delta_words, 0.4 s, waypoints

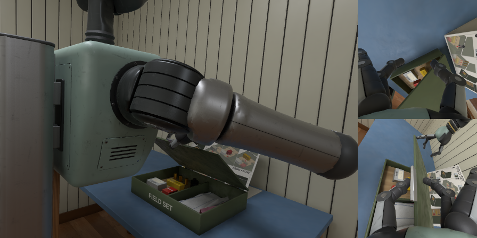R 3 181 910, -34 43 84, 55 -63 54, 23, tips 0 -22 145, 23 103 129, 0 19 147, -23 103 129. L -86 263 1242, 1 100 0, 99 -1 17, 57, tips 0 38 145, 23 -102 130, 0 -36 146, -23 -102 129. Base. Camera 1266, 1 11 99, 100 -7 0

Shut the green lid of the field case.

R left 30 down 72 near 29 tipaway 5 tipright 5 close 2t500502499i500500500m500500500r500500500 L right 0 open 1t500501500i500499499m500500500r500500500 B500500500
